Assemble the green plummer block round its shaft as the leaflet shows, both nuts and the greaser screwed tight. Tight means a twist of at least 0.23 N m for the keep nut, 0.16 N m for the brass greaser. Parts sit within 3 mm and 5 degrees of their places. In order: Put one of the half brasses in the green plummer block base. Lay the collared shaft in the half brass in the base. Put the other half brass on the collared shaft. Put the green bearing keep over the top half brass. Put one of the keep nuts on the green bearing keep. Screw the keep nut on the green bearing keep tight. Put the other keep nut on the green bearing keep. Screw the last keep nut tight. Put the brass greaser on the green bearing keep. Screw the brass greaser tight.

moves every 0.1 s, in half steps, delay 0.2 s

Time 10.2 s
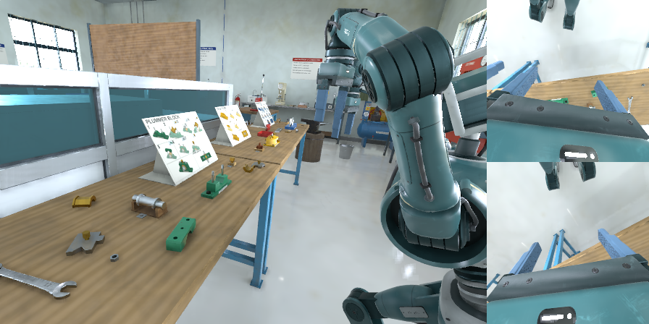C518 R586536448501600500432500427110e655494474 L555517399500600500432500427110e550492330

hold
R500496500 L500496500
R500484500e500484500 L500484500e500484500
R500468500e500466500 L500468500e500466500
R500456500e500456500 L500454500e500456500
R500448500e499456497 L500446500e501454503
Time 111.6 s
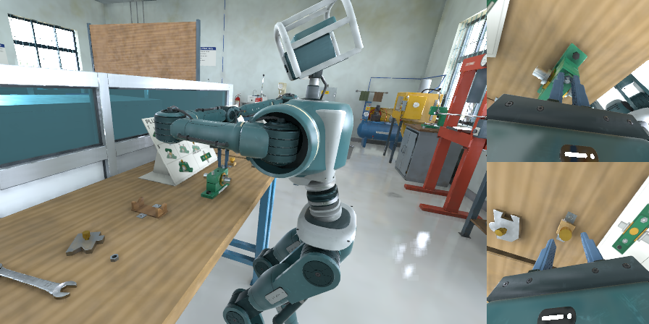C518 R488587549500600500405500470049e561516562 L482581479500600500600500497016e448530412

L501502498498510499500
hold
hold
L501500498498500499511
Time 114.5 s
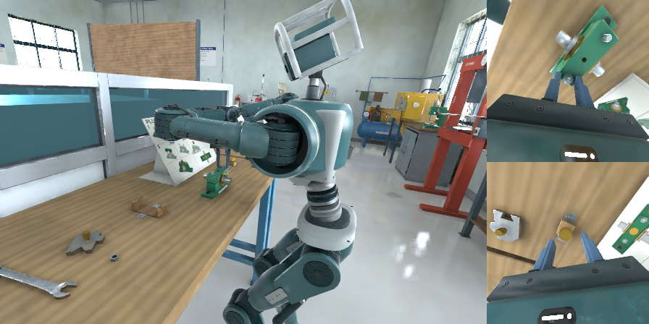C518 R488587549500600500405500470049e561516561 L482581479500600500402500480027e448528412

L500500500502452501473
L498500499500480500500
L500500500
hold
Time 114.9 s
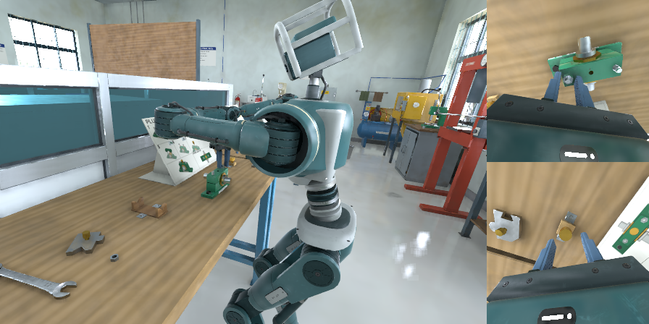C518 R488587549500600500405500470049e561517562 L482581479500600500429500430027e448527412

hold
hold
L500500500500516500500
L500500500500544500500
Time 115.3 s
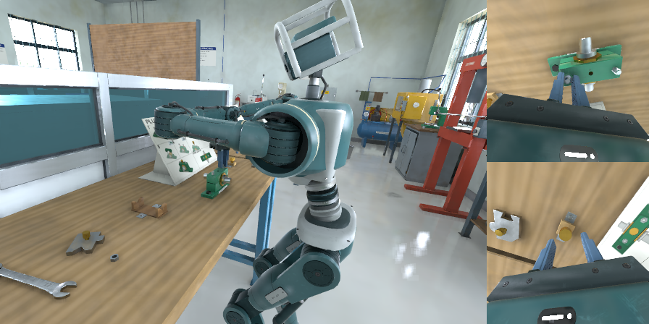C518 R488587549500600500405500470049e561517562 L482581479500600500430500429016e448527412

L500500500500572500500
L500500500499594497500
L500500500499606497500e500500500
L502500501499610497500
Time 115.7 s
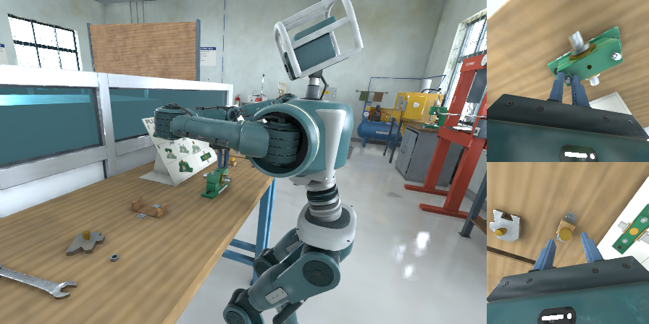C518 R488587549500600500405500470049e561517562 L482581479500600500408500462016e448527412

L502500501501608498500
L502500501499608497500
L502500501499608497500e500500500
L502500501499610497500
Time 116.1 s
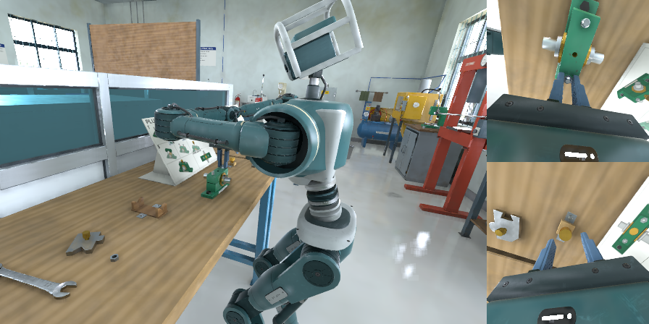C518 R488587549500600500405500470049e561517562 L482581479499600500409500541016e448528412

L502500501499610496500
L502500501499608496500
L502500501499608497500e500500500
L503500499499610497500
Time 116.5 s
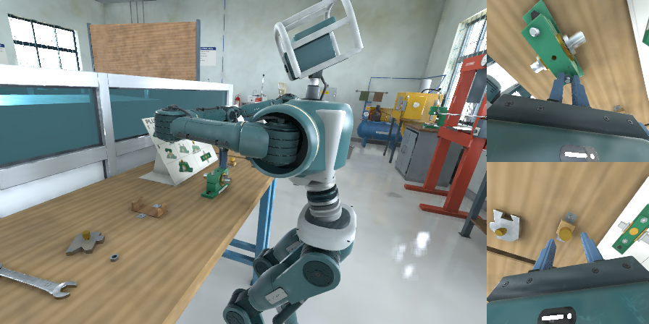C518 R488587549500600500405500470049e561517562 L482581479500600500468500595016e448529412

L503500499499610497500
L503500499499608497500
L503500499499608497500e501500503
L503500499497610497500
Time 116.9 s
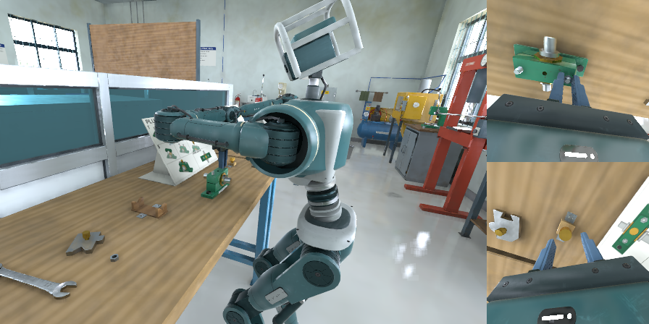C518 R488587549500600500405500470049e561517562 L482581479499600500548500588016e448529412

L503500499497610497500
L503500499499610497500
L503500499499596497500e500500500
L503500499499574497500
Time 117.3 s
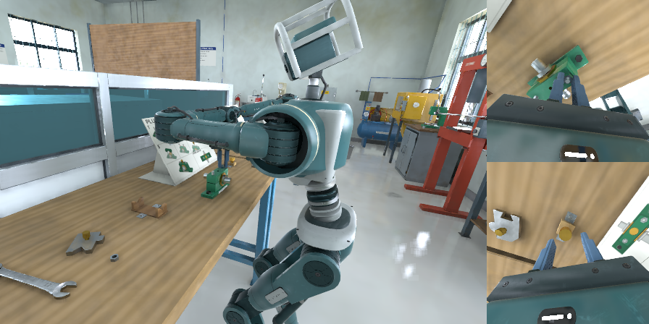C518 R488587549500600500405500470049e561517562 L482581479500600500594500534016e448530412

L503500499499548497500
hold
hold
hold
